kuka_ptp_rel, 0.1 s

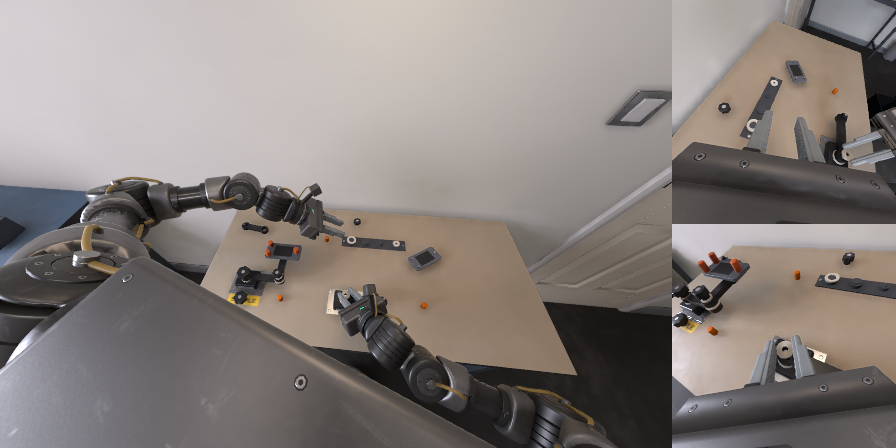R joints 28 16 -92 116 19 -56 -151, 350 108 75, 48 66 -58, 81 -59 1, 23. L joints 42 60 -62 118 -33 -7 -117, 493 197 169, 40 -72 -57, -87 -48 0, 32. Torso joints 815. Head 25 52. Camera 118 33 705, 56 26 -78, 43 -90 0

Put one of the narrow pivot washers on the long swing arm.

R: PTP_REL {A1 -0.19, A2 -0.06, A3 -0.16, A4 -0.28, A5 0.37, A6 0.28, A7 -0.31}
R: GRIP(17.6)
